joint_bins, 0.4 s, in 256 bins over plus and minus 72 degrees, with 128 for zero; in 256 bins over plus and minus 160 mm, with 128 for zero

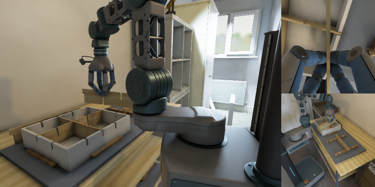R joints -6 39 -6 118 -1 68 104, 470 -138 1035, 2 -1 -100, -72 -69 -1, 6, tips 0 -12 155, 12 0 157, 0 13 157, -12 0 157. Torso joints 592. Base. Camera 128 502 1189, 24 -94 -23, -97 -25 -1

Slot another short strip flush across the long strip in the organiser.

114 125 138 121 129 122 167 0 128 128 128 128 128 128 128 128 128 128 128 128 128 128 128 128
